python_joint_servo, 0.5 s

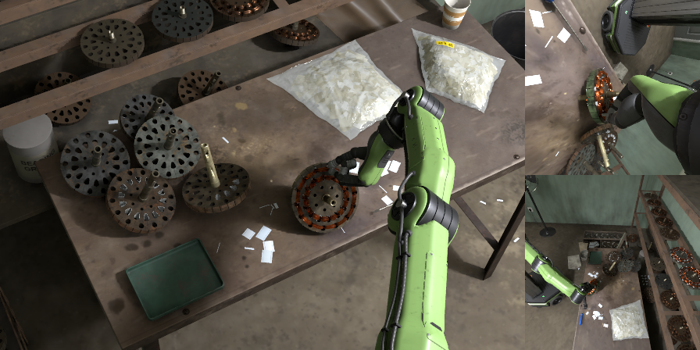R joints -53 91 19 96 -42, 271 -726 128, 87 -6 -49, -27 78 -56, 0, tips 15 41 124, 16 55 125, 6 44 71, -10 40 63. Torso joints 499. Camera 177 244 1447, 14 -56 -82, -96 -28 3
arm.servo_j([-0.932, 1.592, 0.333, 1.675, -0.728])
arm.gripper.move(0.000)
arm.move_thumb(0.015, 0.041, 0.124)
arm.move_index(0.016, 0.055, 0.125)
arm.move_middle(0.006, 0.044, 0.071)
arm.move_ring(-0.010, 0.040, 0.063)
torso.move(0.499)

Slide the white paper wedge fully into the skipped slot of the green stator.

arm.servo_j([-0.927, 1.589, 0.335, 1.660, -0.725])
arm.move_thumb(0.015, 0.043, 0.123)
arm.move_index(0.017, 0.053, 0.125)
arm.move_middle(0.006, 0.044, 0.070)
arm.move_ring(-0.010, 0.040, 0.062)
